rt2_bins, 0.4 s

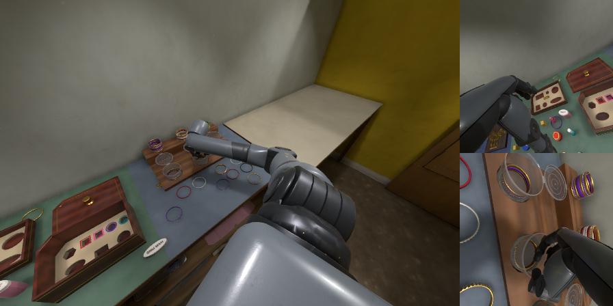R 568 -474 49, -21 -46 -86, 90 25 -36, 3, tips 17 32 107, 25 60 109, 6 44 74, -13 40 66. L 537 273 383, 0 0 -100, -100 0 0, 96, tips 17 13 122, 29 -106 123, 6 -107 125, -18 -107 121. Base. Head -54 43. Camera 99 -67 630, 43 -59 -68, -81 -59 0

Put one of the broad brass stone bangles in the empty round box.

0 128 129 132 128 128 128 242 128 128 128 128 128 129 128 128 128 128 128 128 128 128 128 128 128 128 0 128 128 128 128 128 128 128 128 128 128 128 128 128 128 128 128 128
